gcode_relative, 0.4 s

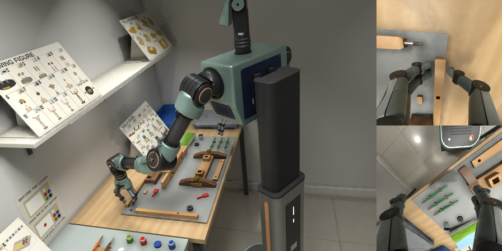R 433 -237 162, 0 0 -100, 0 100 0, 126, tips 0 -75 146, 12 74 147, -12 74 147. L 471 466 31, 0 -1 -100, 82 57 0, 29, tips 0 24 145, 12 -23 147, -12 -23 147. Base. Camera -788 893 992, 75 -51 -42, -62 -77 -15

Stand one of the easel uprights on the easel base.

T2 G91 G1 X3.4 Y-5.8 Z41.3 A0.0 B-0.1 C7.9 S35.7
T2 M100 (thumb) 0.0 2.9 0.0
T2 M100 (index) 0.0 -3.2 0.1
T2 M100 (middle) 0.0 -3.2 0.1
